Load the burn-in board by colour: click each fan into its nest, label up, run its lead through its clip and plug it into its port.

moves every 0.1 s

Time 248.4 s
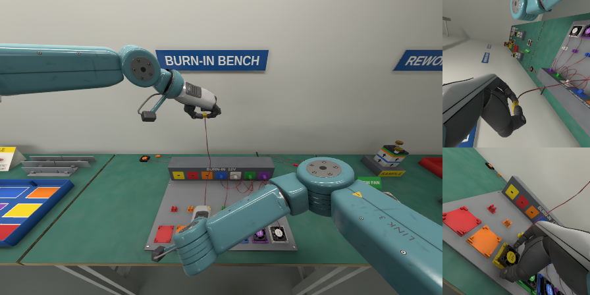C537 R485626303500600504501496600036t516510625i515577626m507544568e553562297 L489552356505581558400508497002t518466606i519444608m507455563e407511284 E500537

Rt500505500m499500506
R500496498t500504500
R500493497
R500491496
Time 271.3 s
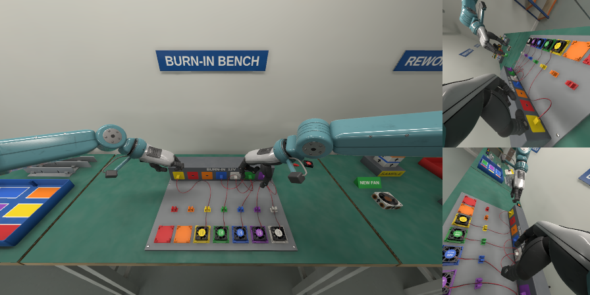C537 R526592328497600502419497558034t515513624i515580625m506544574e608523279 L455599345508594532400508501014t517474606i517433608m506457574e386539277 E500537

R500489500 L500476495491501500500
R500494500 L500488498
Re498494499
R500500500
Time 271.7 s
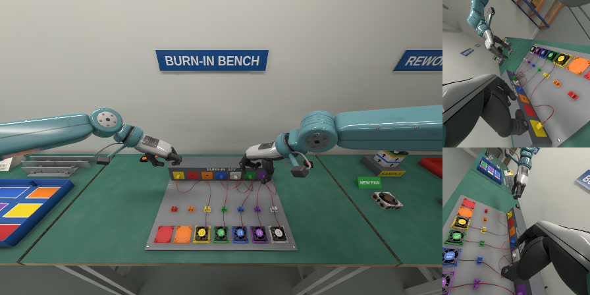C537 R526588328497600502419497558034t515513624i515580625m506544574e608521279 L454592343508597525400508501014t517474606i517433608m506457574e387535277 E500537

hold
hold
hold
B500502500
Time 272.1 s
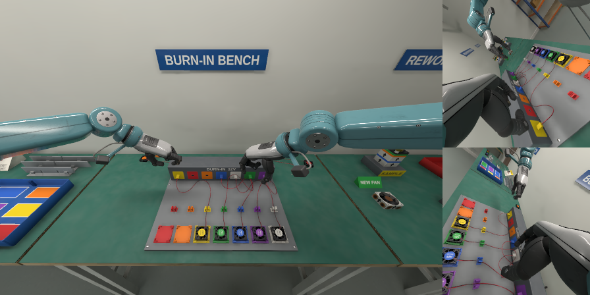C537 R526588328497600502418497558034t515513624i515580625m506544574e607520278 L454591343508597525400508501014t517474606i517433608m506457574e387535277 E500537

B501507500
B502515500
L499500500499500500500 B503524500
B505532500
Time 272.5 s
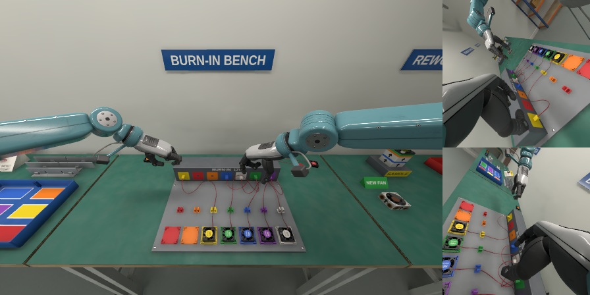C537 R526588328497600502418497558034t515513624i515580625m506544574e609521278 L454591343508597524400508501014t517474606i517433608m506457574e388535277 E500537

B506539500
B506545500
B507551501
B508556501
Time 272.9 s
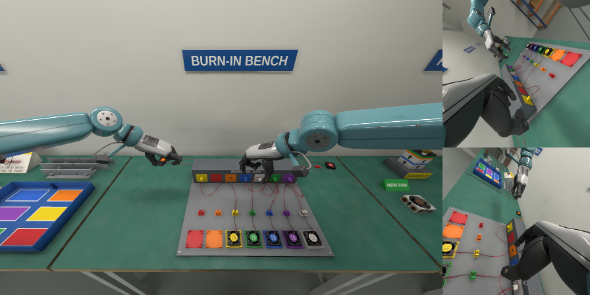C537 R526588328497600502418497558034t515513624i515580625m506544574e610521278 L454591343508597524400508501014t517474606i517433608m506457574e390535277 E500537

B509561500
B509564500
B509566500
B510568501
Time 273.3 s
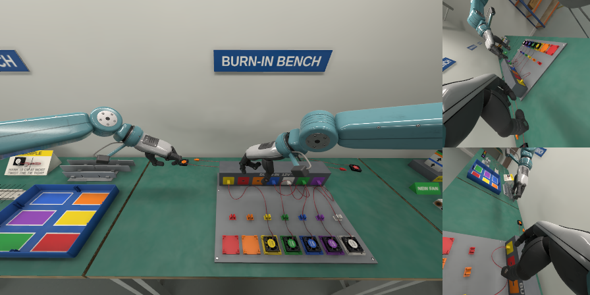C537 R526588328497600502418497558034t515513624i515580625m506544574e611521278 L455591343508597524400508501014t517474606i517433608m506457574e391535277 E500537

B510569501
B510568500
B509567500
B509565500
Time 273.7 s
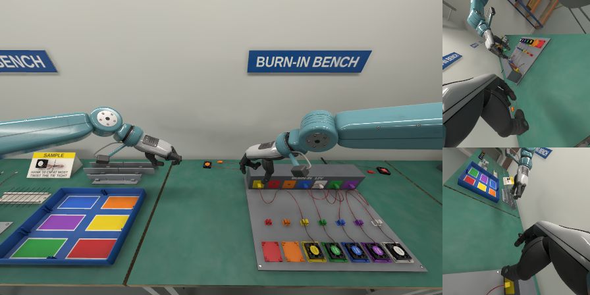C537 R526588328497600502418497558034t515513624i515580625m506544574e611520278 L455591343508597524400508501014t517474606i517433608m506457574e391535277 E500537

B509562500
B508557501
B507552501
B507547500
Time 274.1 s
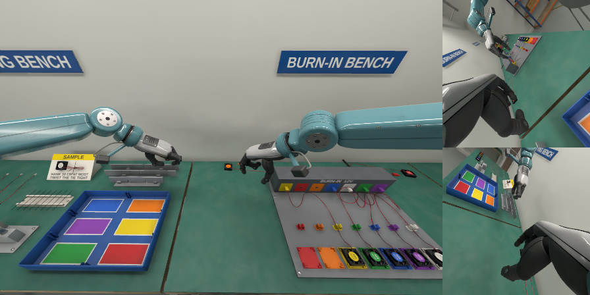C537 R526588328497600502418497558034t515513624i515580625m506544574e610520278 L455591343508597524400508501014t517474606i517433608m506457574e390535277 E500537

B506541500
B505533500
B504526500
B502518500
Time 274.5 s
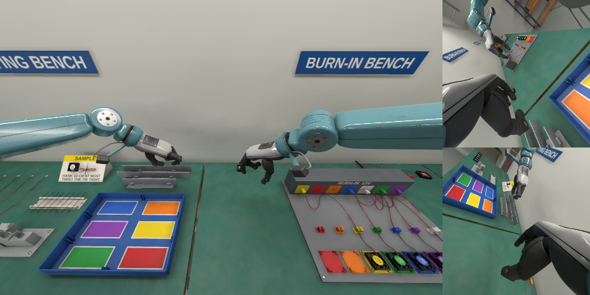C537 R526588328497600502418497558034t515513624i515580625m506544574e609520278 L455591343508597524400508501014t517474606i517433608m506457574e388535277 E500537

B501510500
hold
hold
hold
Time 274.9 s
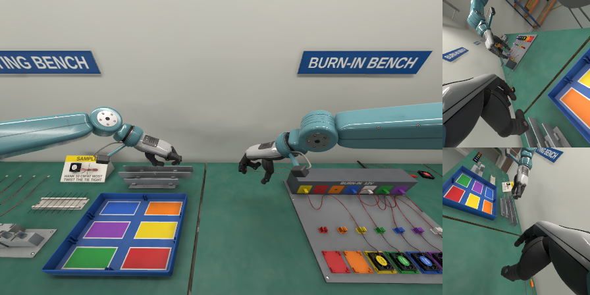C537 R526588328497600502419497558034t515513624i515580625m506544574e607520278 L454591343508597524400508501014t517474606i517433608m506457574e387535277 E500537

hold
hold
hold
hold
R500501505500502500500 L502499499498498500500
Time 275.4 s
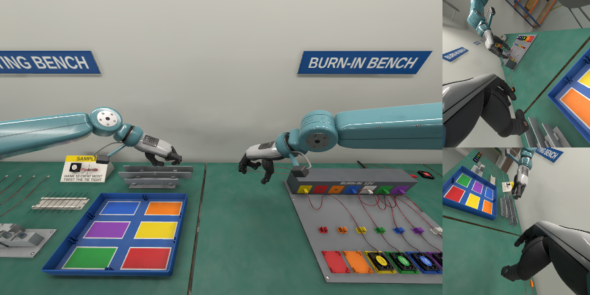C537 R526588328497600502418497558034t515513624i515580625m506544574e607521278 L455591343508597524400508501014t517474606i517433608m506457574e387535277 E500537

R500502512500505500500 L504497497495496500500
R500504523500510500500 L508495495491493500500
R500505531500514500500 L510494493488490500500
R500505536500516500500 L511493492486489500500
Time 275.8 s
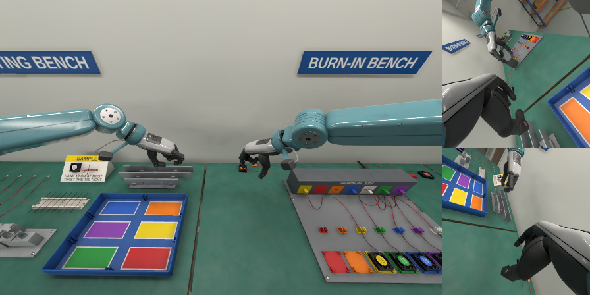C537 R526590336497600502427497568034t515513624i515580625m506544574e603521282 L457590341506599513401508490014t517474606i517433608m506457574e389533279 E500537

R501506537500517500500e480499513 L511492491485488499500
R501506538501517500500e477499514 L512492492485488498500
R500505539501517500500e476501514 L512493491486488497500
R500506539501517500500 L511493491486488496500
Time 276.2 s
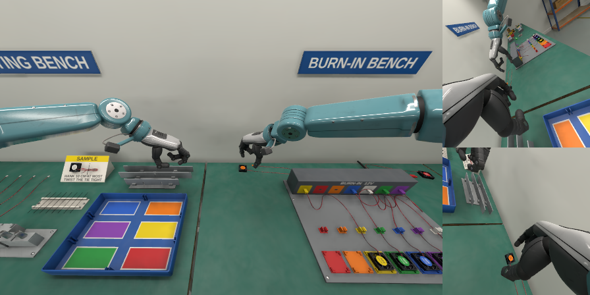C537 R526592353498600502446497584034t515513624i515580625m506544574e594521288 L462587336508599493404506471014t517474606i517433608m506457574e391529280 E500537

R500507538501517500500 L510493491486488495500
R500506538501517500500 L510493492486488495500e502494500
R501508536501517499500 L511493491486488495500
R500513531501517499500 L511493491487488494500
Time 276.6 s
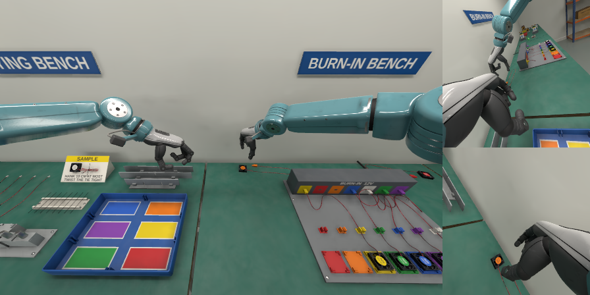C537 R527596369499600503469497595034t515513624i515580625m506544574e583526294 L467584332518595475411504454014t517474606i517433608m506457574e392528281 E500537

R500521524500517500500 L510494491487487493500e495508498
R500528516501516500500e481522509 L509494491487487492500
R500534510501516500500e483524507 L508495491489489493500
R500535507501516500500e484528506 L507495493492492494500
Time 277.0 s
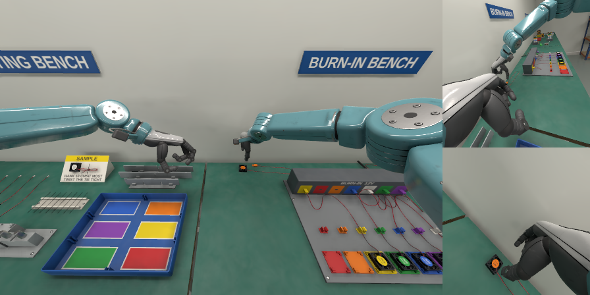C537 R527606376499600503493497600034t515513624i515580625m506544574e574534298 L472580327533587462422503438014t517474606i517433608m506457574e390529279 E500537

R500533505501515499500e486531504 L505497495494494496500
R500526504500511499500e489527502
R500516503500507500500e492517501 L500500499499499499500
R500507501e497508500 L500500499
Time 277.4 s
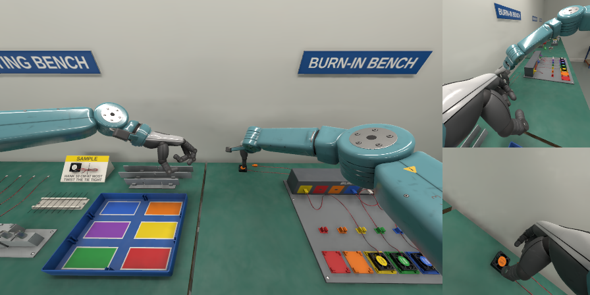C537 R527617378500600503510497599034t515513624i515580625m506544574e569545299 L473580326538583460425502433014t517474606i517433608m506457574e389529278 E500537

hold
hold
hold
R501505500 L500500500499498499500
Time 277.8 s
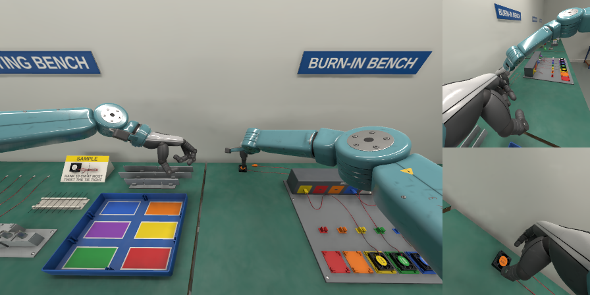C537 R527618378500600503510497599034t515513624i515580625m506544574e568546299 L474580326539583460426502433014t517474606i517433608m506457574e389530278 E500537

R502509500 L499500500497496497500e496508498
R502515500 L498501501494493495500
R501518500 L498501501492491493500
R501519500 L498501500491490491500e490518493
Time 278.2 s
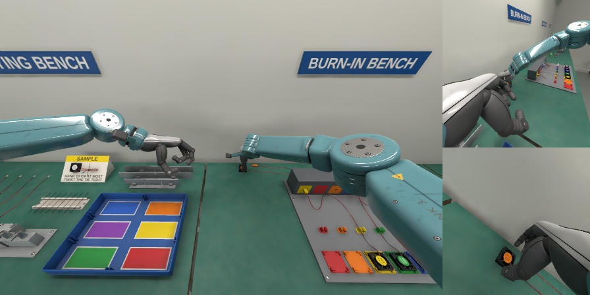C537 R527625378500600503510497599034t515513624i515580625m506544574e568549299 L473580326550575457433502425014t517474606i517433608m506457574e386533276 E500537

R501516500 L498501500492490491500
R501512500 L498502501494491493500
R500506500 L500500500496494495500
hold
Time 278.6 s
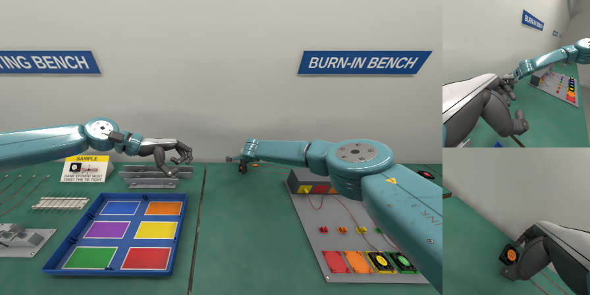C537 R528628378500600503510497599034t515513624i515580625m506544574e567552299 L473579326561567457442501418014t517474606i517433608m506457574e383538274 E500537

hold
R500503500
Rt500505500i500495500
hold
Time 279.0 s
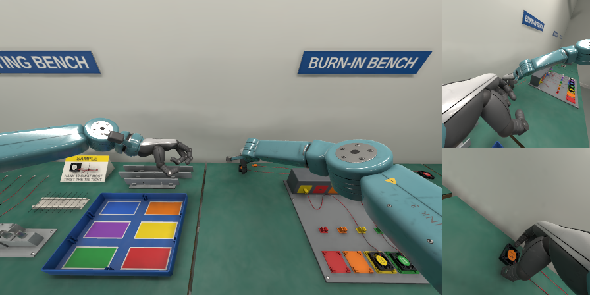C537 R528628378500600503510497599033t515513624i515578625m506544574e567552299 L473579326561566457442501418014t517474606i517433608m506457574e383538274 E500537

Ri500495500
Rt500505500i500495500
Ri500495500
Ri500495500
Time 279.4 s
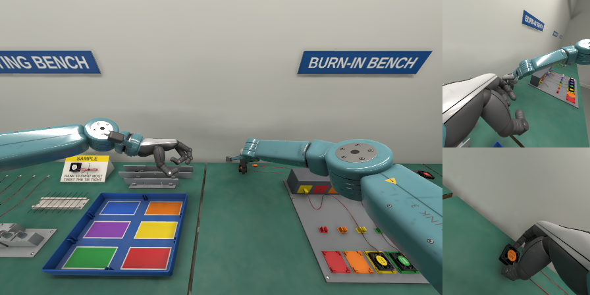C537 R528628378500600503510497599029t515514625i515572625m506544574e567552299 L473579326561567457442501418014t517474606i517433608m506457574e383538274 E500537

Rt501506500i500495500
Ri500495500
Rt501501500i500495500
Ri500495500
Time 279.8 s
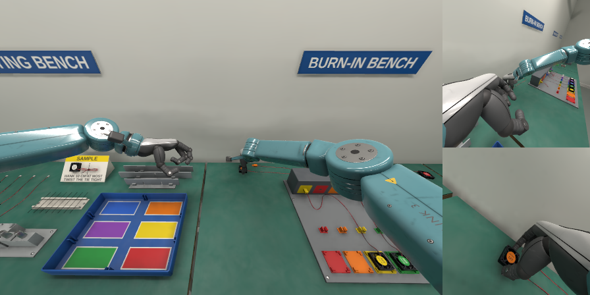C537 R528628378500600503510497599027t515514625i515567626m506544574e567552299 L473579326561567457442501418014t517474606i517433608m506457574e383538274 E500537

Rt500505499i500498499
Rt500510499i500495499m500500498
Rt501515498i501492497m500500497
Rm500500497
R501502500i501492498m500500497
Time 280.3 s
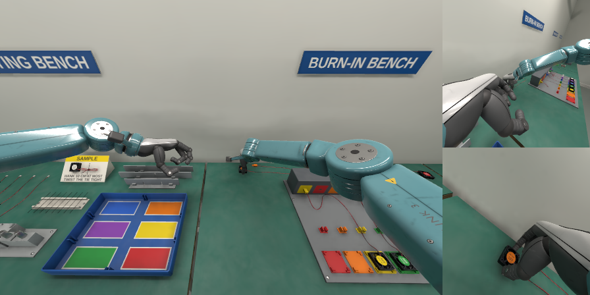C537 R528628378500600503510497599025t515515624i516565625m506544571e567552299 L473579326561567457442501418014t517474606i517433608m506457574e383538274 E500537

R500500500m500500497
R500495501i501491498m500500497 L500501500499499499500
R500487501m500500497
R500478500500498500500e506483500 L499500500
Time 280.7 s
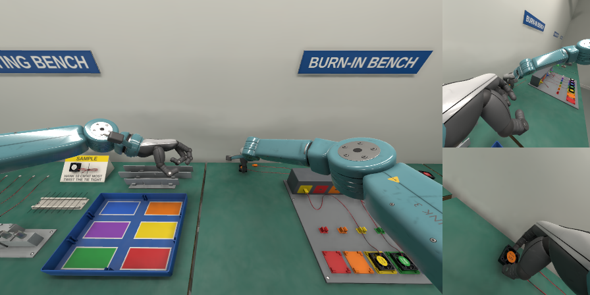C537 R528626378500600503510497599024t515516624i515567625m506544568e568551299 L473579326562566457443501418014t517474606i517433608m506457574e383538273 E500537

R501470500500496499500m500500497
R500464500500492499500 L500500500499499499500
R499460500500488498500m500500497 L500501500e498506498
R500458500500485498500 Le498507498
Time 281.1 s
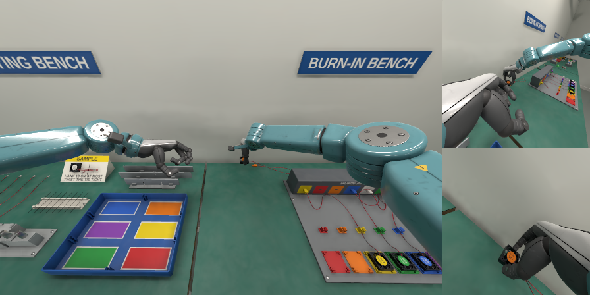C537 R528612378502600504499496600024t515516624i515566625m506544564e572542298 L473580326563565457444501417014t517474606i517433608m506457574e382540273 E500537

R500457499500483498500 L500500500499499499500
R500457499501482498500t500512498m500501499 L500500500
R500456500501481497500 L500500500499499499500
R500456500501481497500e508482496
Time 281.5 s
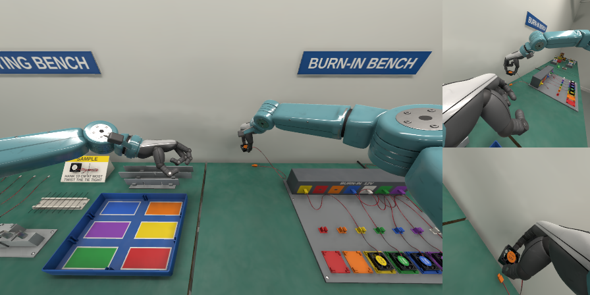C537 R528593378504600506473496596024t515517624i515567625m506545563e578534297 L473580326564563457445500417014t517474606i517433608m506457574e382541273 E500537

R500457500501482498500 L500500500500499499500
R500457500501482498500 L500500500500499499500
R500457499501482498500 L500500500499499499500
R499458497502481498500
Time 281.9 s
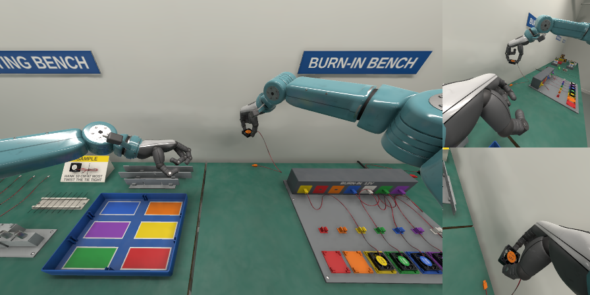C537 R528574378505599509448495585024t515517624i515567625m506545563e580528295 L473579326566562458446500416014t517474606i517433608m506457574e382541272 E500537

R498460493502481497500 L500501500499499499500
R497461489502482497500e501487496
R496462484502482498500e503486496 L500500499500499499500
R495463480502482499500e506486495
